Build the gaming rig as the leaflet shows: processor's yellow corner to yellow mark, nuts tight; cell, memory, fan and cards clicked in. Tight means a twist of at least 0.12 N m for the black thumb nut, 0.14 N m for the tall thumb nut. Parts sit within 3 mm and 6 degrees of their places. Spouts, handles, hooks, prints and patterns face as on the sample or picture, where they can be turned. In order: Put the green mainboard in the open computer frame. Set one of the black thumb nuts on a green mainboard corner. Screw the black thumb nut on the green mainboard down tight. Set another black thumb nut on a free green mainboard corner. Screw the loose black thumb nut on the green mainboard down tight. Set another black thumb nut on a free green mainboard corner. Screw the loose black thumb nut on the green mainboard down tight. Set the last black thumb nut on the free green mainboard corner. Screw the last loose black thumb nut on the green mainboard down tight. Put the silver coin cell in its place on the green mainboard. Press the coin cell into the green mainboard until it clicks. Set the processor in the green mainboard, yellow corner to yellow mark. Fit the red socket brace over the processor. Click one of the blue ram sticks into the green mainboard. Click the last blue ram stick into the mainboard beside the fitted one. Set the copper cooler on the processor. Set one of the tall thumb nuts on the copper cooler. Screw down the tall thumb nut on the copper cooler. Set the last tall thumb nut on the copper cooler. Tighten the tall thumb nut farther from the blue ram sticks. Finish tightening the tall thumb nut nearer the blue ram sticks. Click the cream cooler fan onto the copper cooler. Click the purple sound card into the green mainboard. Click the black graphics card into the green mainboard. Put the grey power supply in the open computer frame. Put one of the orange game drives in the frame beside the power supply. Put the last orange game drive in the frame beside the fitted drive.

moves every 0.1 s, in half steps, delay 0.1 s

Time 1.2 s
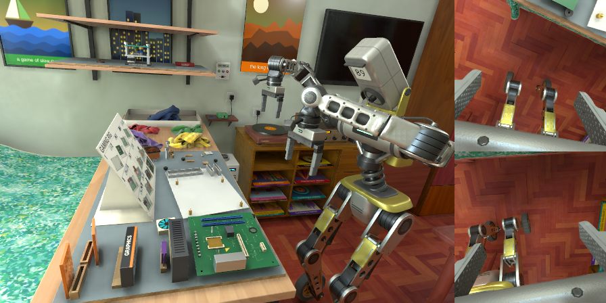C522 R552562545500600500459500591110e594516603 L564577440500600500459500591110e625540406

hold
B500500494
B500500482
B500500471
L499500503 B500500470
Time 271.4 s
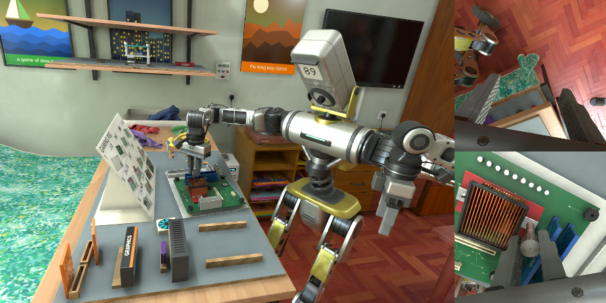C522 R477612479500600500412500548020e487568550 L601587383500600500459500409070e669554375

R502500499500550500500
R502500499500594500500e500496500
R502500499500616500500
R502500499500622500500
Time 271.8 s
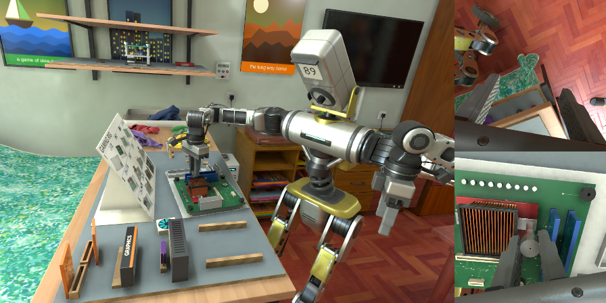C522 R477612479500600500452500587020e487567550 L601586383500600499459499409070e669554375

R502500499500624500500
R502500499500622500500
R502500499500622500500
R502500499500622500500e499496498
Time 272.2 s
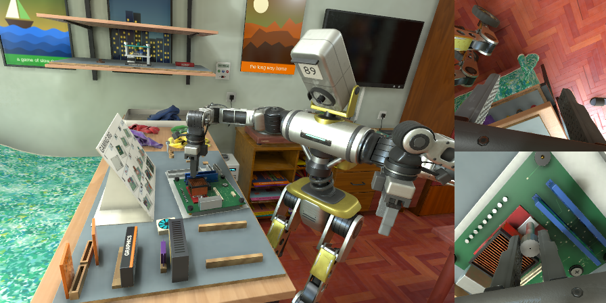C522 R477612479500600500538500592020e487568550 L601587383500600500459500409070e669554375

R502500499500622500500
R502500499500624500500
R502500499500624500500
R502500499500622500500
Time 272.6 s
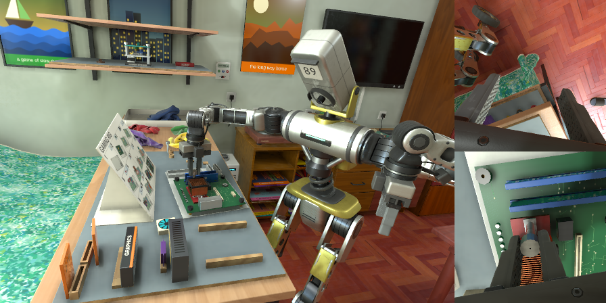C522 R477612479500600500596500527020e487568550 L601586383500600500459500409070e669554375

R502500499500622500500
R502500499502622499500
R502500499502624499500e498496496
R502500499500624500500
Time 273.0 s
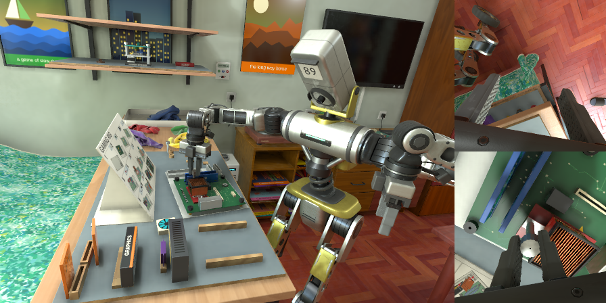C522 R477612479500600500582500442020e487568550 L601586383500600500459500409070e669554375

R502500499500622500500
R502500499500622500500
R502500499500622500500
R500500500500622500500
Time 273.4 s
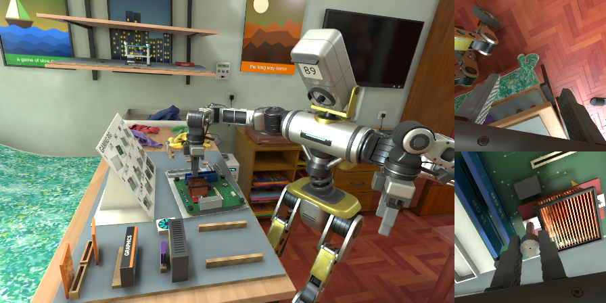C522 R477612479500600500506500400020e487568550 L601587383500600500459500409070e669554375

R500500500500622500500
R500500500500622500500e499496498
R500500500500622500500
R500500500500614500510
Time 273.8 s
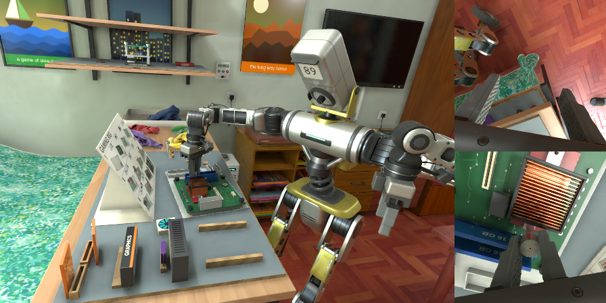C522 R477612479500600500425500433020e487568550 L601587383500600500459500409070e669554375

R500500500500572500506
R500500500500528500500
hold
R500500500500492500500
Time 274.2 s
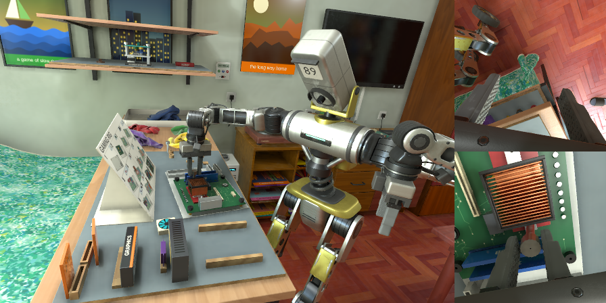C522 R477612479500600500408500461026e487568550 L601587383500600500459500409070e669554375

R500500500500448500500
R500500500500404500500
R500500500500384500500
R500500500500380500500
